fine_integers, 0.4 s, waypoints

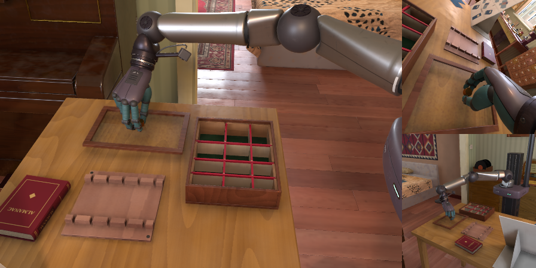R 702 -131 40, 1 0 -100, 22 98 0, 14, tips 14 31 124, 24 60 126, 6 59 125, -10 42 56, -22 42 51. Camera 392 621 589, 16 -79 -59, -98 -21 1
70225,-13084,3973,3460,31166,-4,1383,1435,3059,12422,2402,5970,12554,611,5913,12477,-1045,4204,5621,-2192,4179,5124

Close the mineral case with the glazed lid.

69210,-12839,8738,4481,31044,-15,6,1744,5289,11608,2153,4723,12104,618,5020,12079,-1048,4303,5569,-2151,4175,5119
